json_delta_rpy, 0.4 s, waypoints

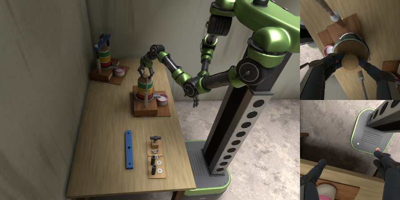R 121 -251 75, 0 0 -100, -38 93 0, 115, tips 0 -67 145, 12 65 147, -12 65 147. L 478 -299 272, 0 3 -100, 89 -46 -2, 32, tips 0 27 145, 12 -22 147, -12 -22 146. Base. Camera 612 874 1135, -11 -73 -68, -99 10 6

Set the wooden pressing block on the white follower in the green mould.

{"right": {"position": {"x": 0.0, "y": -0.1, "z": 0.0}, "thumb": {"thumb_x": 0.0, "thumb_y": 0.2, "thumb_z": 0.0}, "index": {"index_x": 0.0, "index_y": 0.3, "index_z": -0.1}, "middle": {"middle_x": 0.0, "middle_y": 0.4, "middle_z": -0.1}}, "left": {"position": {"x": -6.2, "y": 7.6, "z": 27.1}, "rotation": {"roll": 0.0, "pitch": -0.2, "yaw": 0.2}, "grip": 0.36, "thumb": {"thumb_x": 0.0, "thumb_y": 7.6, "thumb_z": 0.0}, "index": {"index_x": 0.0, "index_y": -8.6, "index_z": 0.1}, "middle": {"middle_x": 0.0, "middle_y": -8.6, "middle_z": 0.1}}, "base": {"forward": -0.1, "left": 0.2, "turn_left": 0.0}}
